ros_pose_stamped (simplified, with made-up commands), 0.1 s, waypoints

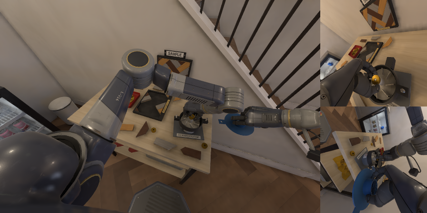R 497 -224 157, 56 13 -82, -22 98 0, 45, tips 15 15 124, 23 75 125, 6 75 126, -10 43 56, -22 42 51. L 483 -10 118, 1 0 -100, -54 -84 0, 25, tips 14 -26 125, 24 -66 125, 6 -64 125, -10 -40 66, -21 -39 59. Base. Head 20 47. Camera 108 25 557, 64 24 -73, 34 -94 0
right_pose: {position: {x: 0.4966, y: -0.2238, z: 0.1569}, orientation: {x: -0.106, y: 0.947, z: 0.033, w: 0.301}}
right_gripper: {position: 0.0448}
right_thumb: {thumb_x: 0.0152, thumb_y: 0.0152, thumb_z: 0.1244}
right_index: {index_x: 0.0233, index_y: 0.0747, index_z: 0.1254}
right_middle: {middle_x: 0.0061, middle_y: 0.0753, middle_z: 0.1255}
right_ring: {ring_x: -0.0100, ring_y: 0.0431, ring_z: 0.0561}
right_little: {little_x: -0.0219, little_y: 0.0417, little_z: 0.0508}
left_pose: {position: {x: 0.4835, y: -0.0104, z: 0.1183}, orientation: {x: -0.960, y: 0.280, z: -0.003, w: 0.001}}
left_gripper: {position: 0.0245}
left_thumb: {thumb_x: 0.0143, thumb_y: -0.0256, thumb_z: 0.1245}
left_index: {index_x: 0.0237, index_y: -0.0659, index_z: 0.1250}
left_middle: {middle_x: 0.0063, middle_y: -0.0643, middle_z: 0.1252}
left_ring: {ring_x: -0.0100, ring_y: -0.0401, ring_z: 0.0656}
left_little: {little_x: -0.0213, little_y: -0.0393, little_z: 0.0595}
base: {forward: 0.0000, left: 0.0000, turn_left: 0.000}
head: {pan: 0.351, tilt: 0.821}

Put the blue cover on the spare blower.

right_pose: {position: {x: 0.4966, y: -0.2238, z: 0.1569}, orientation: {x: -0.107, y: 0.948, z: 0.033, w: 0.297}}
right_gripper: {position: 0.0308}
right_thumb: {thumb_x: 0.0166, thumb_y: 0.0381, thumb_z: 0.1200}
right_index: {index_x: 0.0226, index_y: 0.0636, index_z: 0.1235}
right_middle: {middle_x: 0.0066, middle_y: 0.0642, middle_z: 0.1225}
right_ring: {ring_x: -0.0102, ring_y: 0.0430, ring_z: 0.0560}
right_little: {little_x: -0.0212, little_y: 0.0408, little_z: 0.0514}
left_pose: {position: {x: 0.4833, y: -0.0107, z: 0.1176}, orientation: {x: -0.957, y: 0.289, z: -0.003, w: 0.000}}
left_gripper: {position: 0.0220}
left_thumb: {thumb_x: 0.0153, thumb_y: -0.0296, thumb_z: 0.1235}
left_index: {index_x: 0.0237, index_y: -0.0676, index_z: 0.1250}
left_middle: {middle_x: 0.0063, middle_y: -0.0643, middle_z: 0.1242}
left_ring: {ring_x: -0.0104, ring_y: -0.0404, ring_z: 0.0646}
left_little: {little_x: -0.0205, little_y: -0.0386, little_z: 0.0590}
base: {forward: 0.0001, left: 0.0006, turn_left: 0.001}
head: {pan: 0.333, tilt: 0.821}
